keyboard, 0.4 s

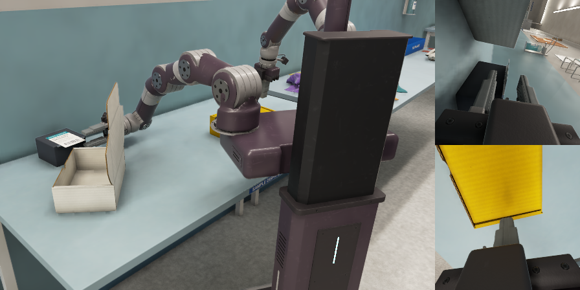R 198 458 1502, -4 99 12, -69 -11 72, 0. L -419 525 1169, -66 4 -75, -2 -100 -3, 36. Base. Camera 601, 1 42 91, 100 -3 0

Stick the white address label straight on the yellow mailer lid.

L> a13 s15 e1
